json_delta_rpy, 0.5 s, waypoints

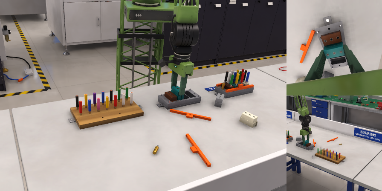R 803 16 56, 0 1 -100, -95 -31 0, 51. Base. Camera 1832 -333 583, -87 17 -46, 16 98 6

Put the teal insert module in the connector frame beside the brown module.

{"arm": {"position": {"x": -0.2, "y": -0.1, "z": -12.1}, "grip": 0.40}, "base": {"forward": -0.2, "left": 0.5, "turn_left": 0.0}}
